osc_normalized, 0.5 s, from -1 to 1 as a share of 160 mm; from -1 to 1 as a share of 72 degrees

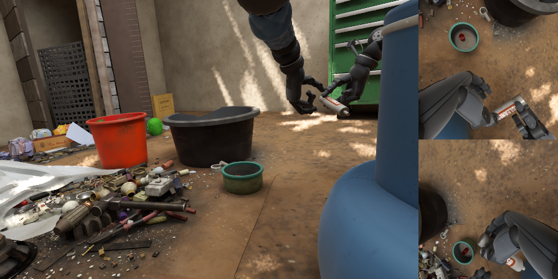R 548 6 298, 10 91 -41, 24 -42 -88, 23, tips 17 29 123, 26 69 124, 6 70 124, -14 43 56. L 490 77 312, 14 -90 -42, -20 -44 88, 44, tips 17 -17 124, 26 -77 125, 6 -77 125, -13 -40 67. Camera -244 457 398, 97 -5 -24, -7 -99 -10

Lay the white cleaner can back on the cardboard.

[0.000, 0.000, 0.000, 0.000, 0.000, 0.000, 0.82, 0.000, 0.000, 0.000, 0.000, 0.000, 0.000, 0.000, 0.000, 0.000, 0.000, 0.000, 0.000, 0.019, -0.104, -0.044, -0.007, 0.005, 0.002, 0.09, 0.000, 0.000, 0.000, 0.000, 0.000, 0.000, 0.000, 0.000, 0.000, 0.000, 0.000, 0.000]
